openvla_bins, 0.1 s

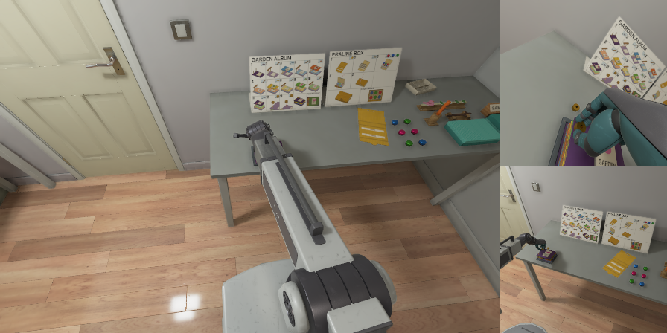R 30 -106 1057, 0 57 82, 16 -81 57, 12, tips 16 34 121, 24 60 122, 7 62 122, -8 28 65, -17 31 57. Base. Camera 864, 0 -57 -82

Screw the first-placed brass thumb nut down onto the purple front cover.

128 128 128 128 151 163 0 128 128 128 128 128 128 128 128 128 128 128 128 128 128 128 128 128 128
